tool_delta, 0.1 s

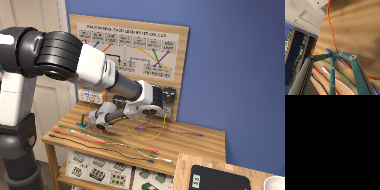R -322 864 1114, -60 67 43, 54 74 -39, 0, tips 0 -4 201, 7 3 202, -6 3 202. Base. Camera 1629, 2 50 87, 100 -4 0

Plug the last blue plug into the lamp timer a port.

R500490488t500511496i487493495m513492494 B500500500
